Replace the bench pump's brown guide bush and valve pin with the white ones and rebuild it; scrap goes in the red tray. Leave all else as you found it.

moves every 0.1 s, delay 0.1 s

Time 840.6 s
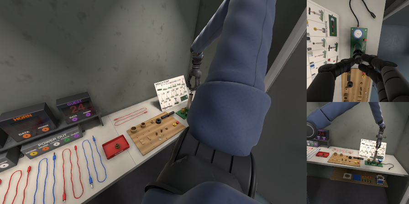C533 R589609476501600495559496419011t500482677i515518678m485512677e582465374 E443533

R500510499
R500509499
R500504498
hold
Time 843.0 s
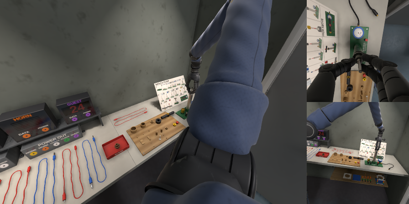C533 R589617476501600495559495419010t500483677i515519678m485512677e583469378 E443533

R503499500t500506498i500491497m500498499
R503499498i500490497m500498499
R503498496t500504499i500492498m500501500
R502498496t500502499i500494498m500502501
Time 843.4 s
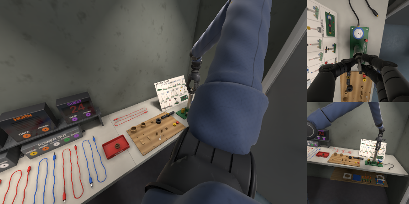C533 R590617476501600495559495419008t500483677i515518678m485510676e584469377 E443533

R499498497
R497499499
hold
hold
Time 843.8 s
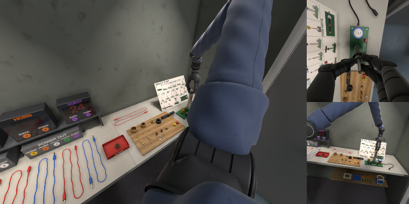C533 R589617476501600495559495419010t500482677i515518678m485512677e584469377 E443533

hold
R500502498
R500504499
R500503499
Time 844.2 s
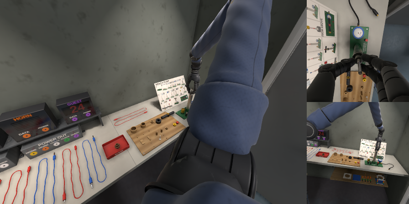C533 R589618476501600495559495419010t500482677i515518678m485512677e584470378 E443533

Rt500504499
hold
Rt500505498i500493498m500499499
Rt500504499i500494499m500499500
R500500498t500501500i500498500
R500499498t500499500i500501500m500501500
Rt500497500i500502500m500503500
R500497498t500496500i500504500m500505500
R500487498t500495500i500505500m500506500
